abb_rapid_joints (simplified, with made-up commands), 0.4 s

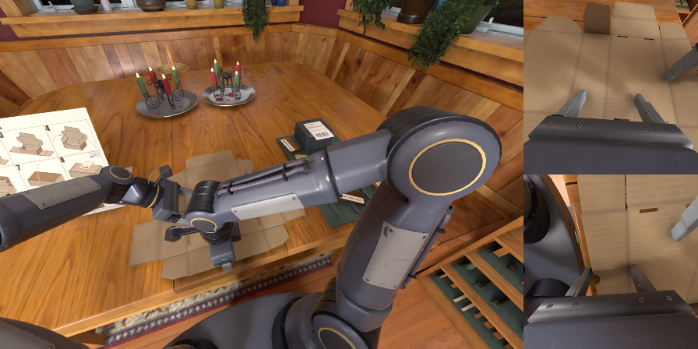R joints -32 20 23 117 -24 62 -21, 276 6 790, 5 0 -100, 100 0 5, 70. L joints 6 23 12 106 23 52 -99, 435 68 792, 1 -68 -73, -100 -1 0, 90. Torso joints 283. Base. Head -17 46. Camera 48 -23 1298, 66 -20 -72, -29 -96 0
T_ROB_R: MoveAbsJ [-31.8,20.2,23.1,116.7,-24.4,62.3,-20.9], v10, fine, tool0;
T_ROB_R: g_MoveTo 70.5;
T_ROB_L: MoveAbsJ [5.9,22.6,12.1,105.8,23.3,51.8,-99.0], v10, fine, tool0;
T_ROB_L: g_MoveTo 89.9;
Set_torso [283.3];
Set_base [0.0,0.0,0.0];
Set_head [-17.1,46.1];

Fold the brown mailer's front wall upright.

T_ROB_R: MoveAbsJ [-28.7,17.2,22.3,118.4,-24.3,62.0,-24.9], v60, fine, tool0;
T_ROB_L: MoveAbsJ [5.5,23.4,11.8,106.7,22.4,50.7,-99.2], v20, fine, tool0;
T_ROB_L: g_MoveTo 90.0;
Set_torso [282.3];
Set_base [-0.2,0.0,0.0];
Set_head [-16.9,46.1];
